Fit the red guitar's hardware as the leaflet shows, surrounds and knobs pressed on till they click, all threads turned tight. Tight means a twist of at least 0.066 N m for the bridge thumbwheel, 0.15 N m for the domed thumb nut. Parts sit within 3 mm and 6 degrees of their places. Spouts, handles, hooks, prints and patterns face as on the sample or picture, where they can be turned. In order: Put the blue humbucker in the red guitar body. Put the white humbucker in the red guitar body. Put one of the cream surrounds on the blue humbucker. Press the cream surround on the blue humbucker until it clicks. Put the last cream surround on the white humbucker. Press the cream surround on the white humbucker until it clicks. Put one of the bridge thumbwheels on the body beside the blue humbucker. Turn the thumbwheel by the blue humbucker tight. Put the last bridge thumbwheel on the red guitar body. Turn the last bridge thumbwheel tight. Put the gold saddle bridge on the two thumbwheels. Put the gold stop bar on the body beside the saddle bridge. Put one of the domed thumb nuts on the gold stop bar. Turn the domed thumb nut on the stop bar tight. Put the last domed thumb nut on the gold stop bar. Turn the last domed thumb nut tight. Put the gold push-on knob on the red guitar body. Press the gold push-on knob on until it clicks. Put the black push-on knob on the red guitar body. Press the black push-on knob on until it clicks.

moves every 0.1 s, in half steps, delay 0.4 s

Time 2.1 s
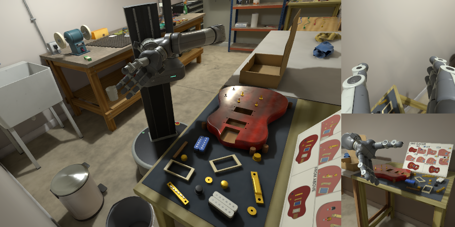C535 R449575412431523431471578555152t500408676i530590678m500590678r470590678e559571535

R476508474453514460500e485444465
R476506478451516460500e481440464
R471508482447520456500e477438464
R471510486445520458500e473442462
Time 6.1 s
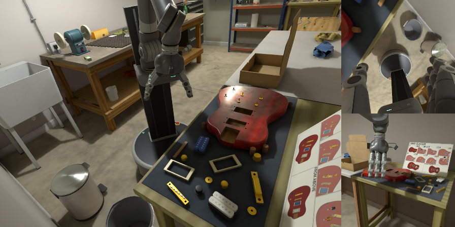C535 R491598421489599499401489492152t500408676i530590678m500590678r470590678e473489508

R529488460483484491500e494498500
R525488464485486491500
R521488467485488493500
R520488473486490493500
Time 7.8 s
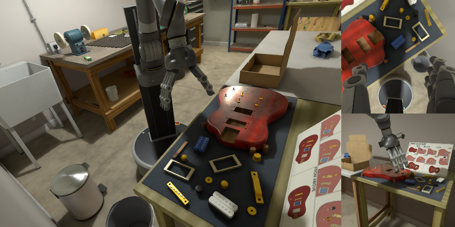C535 R506590400510595471405500469152t500408676i530590678m500590678r470590678e471489508

B555500494
B558500495
B556500495
B551500495
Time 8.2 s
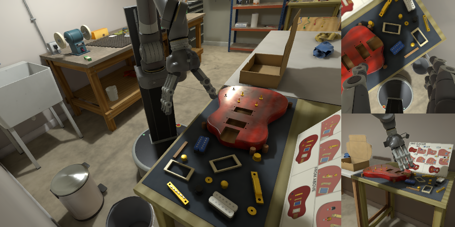C535 R509590385509595471405500469152t500408676i530590678m500590678r470590678e475489493

B542500496
B530500497
B516500498
hold
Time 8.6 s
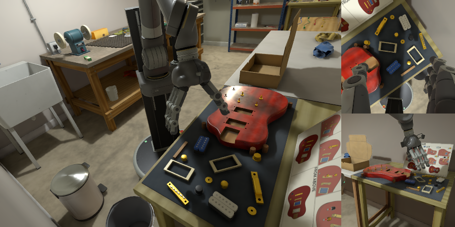C535 R513591360509595471404500471152t500408676i530590678m500590678r470590678e481489469

hold
hold
hold
hold
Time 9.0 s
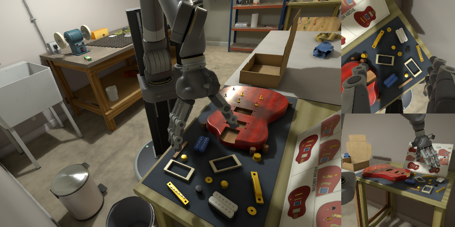C535 R514591351509595471404500472152t500408676i530590678m500590678r470590678e482489460

hold
hold
hold
hold
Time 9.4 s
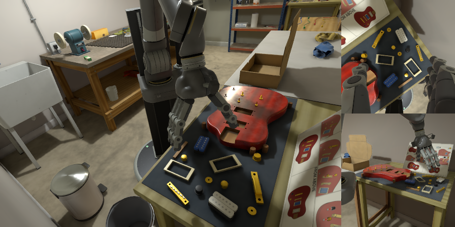C535 R514590352509595471404500471152t500408676i530590678m500590678r470590678e482489460

Ri500502499r500502499
Ri500511495r500511495
Ri500517491r500517491
Ri500523487r500523487
Ri500521487r500521487
Ri500517487r500517487
hold
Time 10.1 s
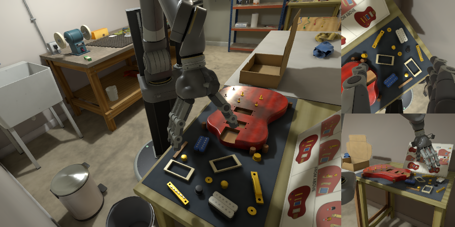C535 R514590352509595471404500471152t500407676i530597675m500590678r470597675e482489461

hold
hold
R499500518t500508500m500492500
R500498536500502500500t500512500m500488500
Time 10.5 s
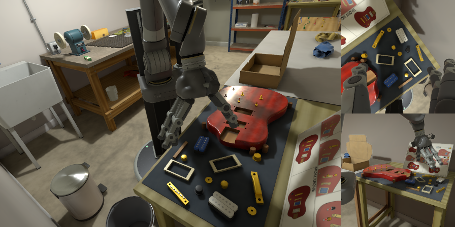C535 R514590352509595471404500471152t500407676i530622659m500590678r470622659e482489461

R502496546500508498500t500511500m500489500
R502500548502514494500t500509499m500490499
R500502546504520494500t500507499m500489499
R500500544504522494500t500507500m500489500
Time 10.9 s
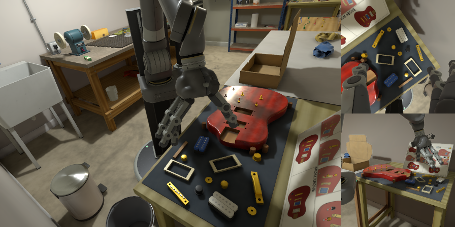C535 R514590355509595470404500472144t500415677i530624657m500582679r470624657e481488464

R502500542504522492500t500507500m500488500
R500502542506524492500t500507500m500488500
R500510540506524494500t500508500m500488500
R502518536504522494500t500508499m500488500
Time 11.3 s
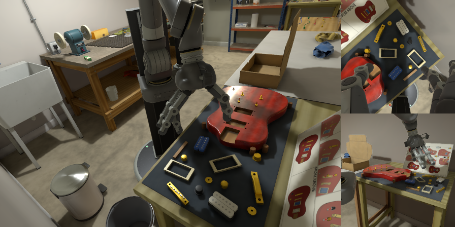C535 R514590364509595471401504484122t500424676i530624657m500570678r470624657e479487472

R501530528504522494500t500509499m500488500
R499536518504522494500t500509500m500488500
R500540510504522492500t500509500m500488500
R500542506504522492500t500510500m500489500
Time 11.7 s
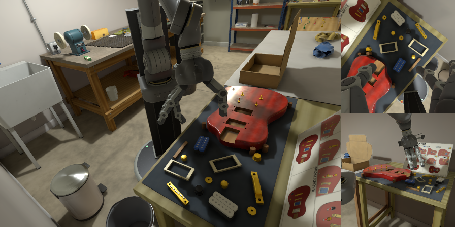C535 R514592374509596472400510502100t500432676i530624657m500555678r470624657e477486478

R498544502504522494500t500510500m500495500
R500542500502524494500t500510500m500496500
R500542500502524494500t500512500
R500542500504522494500t500512500
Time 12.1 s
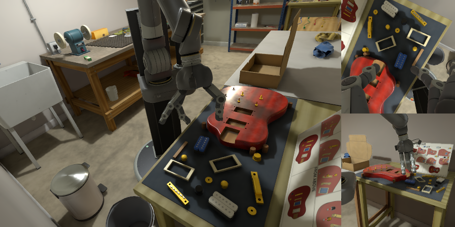C535 R514601378509596474404515522072t500443676i530624657m500539678r470624657e477486476

R500538500502516496500t500501500m500498500
R500532500500508498500t500504499i500498502m500491498r500498502
R500516502500504498500t500504500i500501500m500500499r500501500
Rt500505500i500501500m500502500r500501500
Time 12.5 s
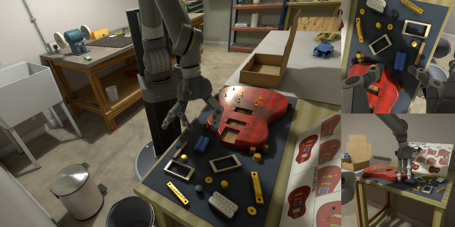C535 R515611378509596475410519540056t500456676i530624657m500535678r470624657e480487470

Rt500501500m500502501
Rt500506499i500497503m500490498r500497503
Rt500501500i500499500m500501500r500499500
Rt500501500i500501499m500504501r500501499
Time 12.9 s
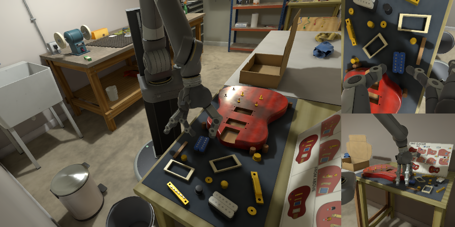C535 R514615378509596475412520544049t500460676i530625656m500533677r470625656e481487468

hold
hold
hold
R504522494503502516500
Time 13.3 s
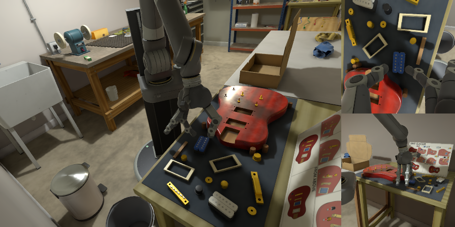C535 R514615378509596475412520544044t500463675i530623659m500530677r470623659e481487468

R507540488505504530500
R511540484502504532500
R506524490501504524500
R502510496499502514500
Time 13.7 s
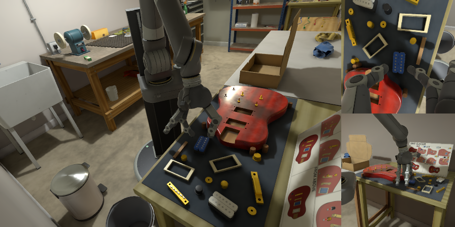C535 R515618377501597477411512545048t500463675i530625657m500535678r470625657e483488465

hold
hold
hold
hold
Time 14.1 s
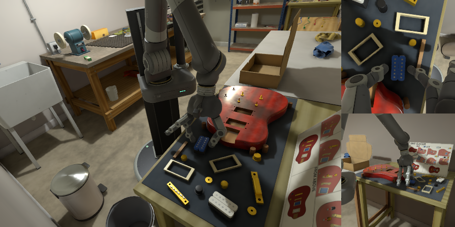C535 R516623375486597478412498547048t500463675i530625657m500535678r470625657e491491457

Rt500503500m500496500
Rt500504500m500495500
Rt500504500m500495500
Rt500504500m500495500
Rt500504500m500495500
Rt500504501m500495500
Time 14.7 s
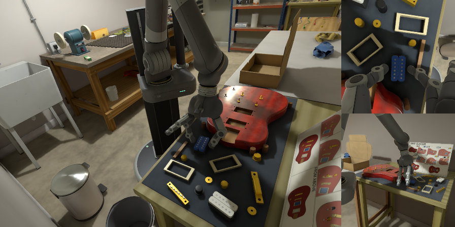C535 R516623375486596478412498547044t500464675i530625657m500532678r470625657e491491457

Rt500504501m500501500
Rt500502500i500499501m500496499r500499501
Rt500505498i500496504m500488496r500496504
Rt500509497i500493506m500481494r500493506
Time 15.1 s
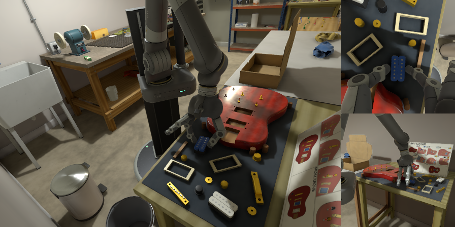C535 R515623375486596478412498547035t500468676i530625657m500527678r470625657e491491457

Rt500510497i500491507m500481494r500491507
Rt500512496i500490507r500491507
Ri500494505m500482494r500494504
Ri500498501r500497502
